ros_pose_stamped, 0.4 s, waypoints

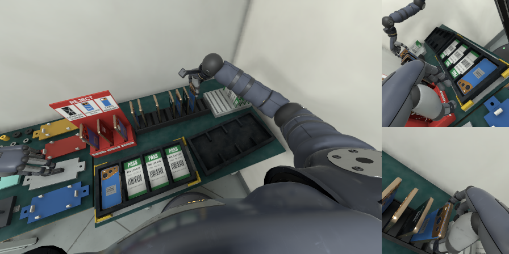R 613 -187 176, -1 6 -100, 100 5 0, 48, tips 15 4 124, 15 91 126, 6 44 67, -10 40 60, -21 40 53. L 367 400 211, 1 -17 -99, 11 98 -17, 28, tips 15 -26 125, 23 -68 125, 6 -68 125, -10 -40 66, -21 -39 60. Base. Camera 116 -20 675, 50 -15 -85, -29 -96 0
right_pose: {position: {x: 0.6126, y: -0.1874, z: 0.1764}, orientation: {x: -0.689, y: -0.724, z: -0.019, w: 0.023}}
right_gripper: {position: 0.0484}
right_thumb: {thumb_x: 0.0149, thumb_y: 0.0038, thumb_z: 0.1245}
right_index: {index_x: 0.0147, index_y: 0.0906, index_z: 0.1255}
right_middle: {middle_x: 0.0061, middle_y: 0.0438, middle_z: 0.0669}
right_ring: {ring_x: -0.0099, ring_y: 0.0396, ring_z: 0.0597}
right_little: {little_x: -0.0212, little_y: 0.0397, little_z: 0.0534}
left_pose: {position: {x: 0.3669, y: 0.3998, z: 0.2112}, orientation: {x: 0.055, y: 0.995, z: -0.085, w: 0.011}}
left_gripper: {position: 0.0276}
left_thumb: {thumb_x: 0.0154, thumb_y: -0.0257, thumb_z: 0.1246}
left_index: {index_x: 0.0234, index_y: -0.0682, index_z: 0.1252}
left_middle: {middle_x: 0.0058, middle_y: -0.0683, middle_z: 0.1251}
left_ring: {ring_x: -0.0095, ring_y: -0.0401, ring_z: 0.0658}
left_little: {little_x: -0.0208, little_y: -0.0390, little_z: 0.0598}
base: {forward: 0.0000, left: 0.0000, turn_left: 0.000}

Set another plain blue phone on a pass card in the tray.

right_pose: {position: {x: 0.5674, y: -0.1916, z: 0.2155}, orientation: {x: -0.688, y: -0.725, z: -0.018, w: 0.022}}
right_gripper: {position: 0.0333}
right_thumb: {thumb_x: 0.0164, thumb_y: 0.0279, thumb_z: 0.1234}
right_index: {index_x: 0.0161, index_y: 0.0676, index_z: 0.1245}
right_middle: {middle_x: 0.0061, middle_y: 0.0438, middle_z: 0.0634}
right_ring: {ring_x: -0.0099, ring_y: 0.0408, ring_z: 0.0575}
right_little: {little_x: -0.0213, little_y: 0.0408, little_z: 0.0511}
left_pose: {position: {x: 0.3667, y: 0.3998, z: 0.2113}, orientation: {x: 0.055, y: 0.995, z: -0.085, w: 0.011}}
left_gripper: {position: 0.0279}
left_thumb: {thumb_x: 0.0153, thumb_y: -0.0257, thumb_z: 0.1246}
left_index: {index_x: 0.0234, index_y: -0.0683, index_z: 0.1252}
left_middle: {middle_x: 0.0058, middle_y: -0.0681, middle_z: 0.1250}
left_little: {little_x: -0.0206, little_y: -0.0390, little_z: 0.0599}
